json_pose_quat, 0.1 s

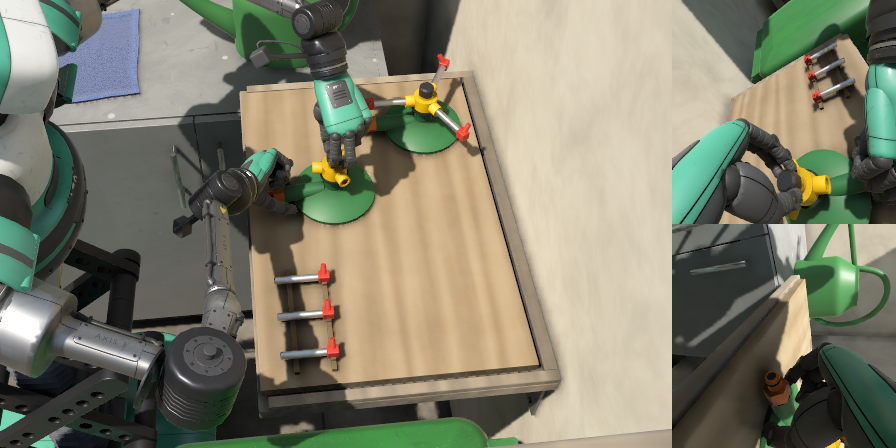R 416 138 39, 66 10 -74, -14 99 1, 25, tips 15 19 124, 15 74 126, 6 43 74, -10 40 66, -21 39 60. L 496 154 122, 0 0 -100, -35 94 0, 17, tips 17 -29 124, 23 -60 125, 5 -62 124, -10 -43 56, -22 -42 50. Base. Camera 436 -788 1191, 4 60 -80, 100 -6 1
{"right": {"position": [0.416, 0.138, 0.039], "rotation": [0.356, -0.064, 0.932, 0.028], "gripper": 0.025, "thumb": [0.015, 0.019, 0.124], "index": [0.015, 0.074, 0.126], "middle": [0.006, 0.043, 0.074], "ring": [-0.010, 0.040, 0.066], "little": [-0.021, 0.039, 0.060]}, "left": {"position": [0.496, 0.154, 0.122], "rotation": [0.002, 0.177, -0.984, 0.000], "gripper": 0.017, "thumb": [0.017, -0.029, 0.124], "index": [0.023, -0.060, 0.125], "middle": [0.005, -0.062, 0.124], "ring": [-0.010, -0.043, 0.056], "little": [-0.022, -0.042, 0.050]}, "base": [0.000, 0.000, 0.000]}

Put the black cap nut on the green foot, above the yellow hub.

{"right": {"position": [0.417, 0.138, 0.039], "gripper": 0.024, "middle": [0.006, 0.044, 0.074], "ring": [-0.010, 0.040, 0.067], "little": [-0.021, 0.039, 0.059]}, "left": {"position": [0.496, 0.153, 0.122], "rotation": [0.002, -0.065, -0.998, 0.002], "gripper": 0.002, "thumb": [0.017, -0.056, 0.114], "index": [0.021, -0.048, 0.121], "middle": [0.005, -0.048, 0.118], "ring": [-0.010, -0.043, 0.055]}}
